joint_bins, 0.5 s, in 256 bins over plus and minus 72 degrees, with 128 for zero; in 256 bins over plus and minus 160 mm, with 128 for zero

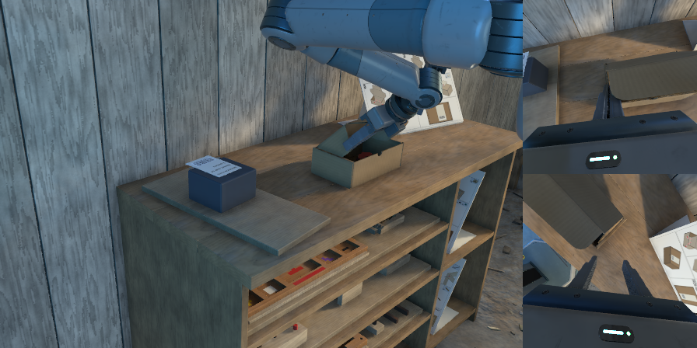R joints 91 46 -99 118 77 -74 28, 576 -192 175, 19 9 -98, 72 -69 8, 61. L joints 88 15 -121 128 33 -97 132, 556 69 115, 70 11 -71, 14 -99 -2, 2. Torso joints 760. Base. Camera -346 960 583, 75 -52 -41, -56 -83 3

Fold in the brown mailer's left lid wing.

130 111 130 95 161 106 55 137 128 128 128 128 128 128 128 1 128 128 128 128
